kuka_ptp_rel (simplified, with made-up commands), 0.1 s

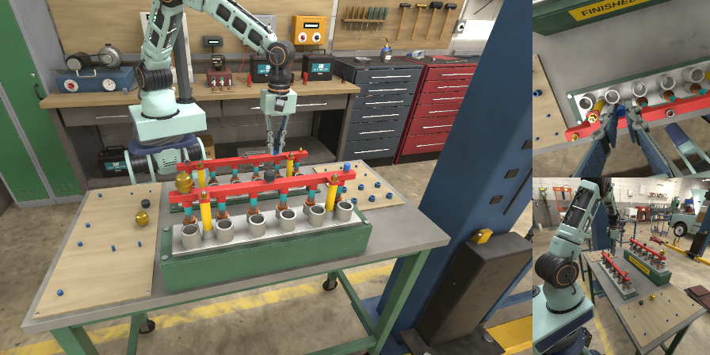R joints -13 35 23 89 -15 60 54, 502 258 174, -1 -1 -100, -25 -97 1, 15. Torso joints 420. Base. Camera 1176 -174 567, -72 43 -54, 50 87 3

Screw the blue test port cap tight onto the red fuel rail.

PTP_REL {A1 -2.55, A2 1.17, A3 0.00, A4 -2.77, A5 -0.21, A6 1.64, A7 1.98}
GRIP(9.4)
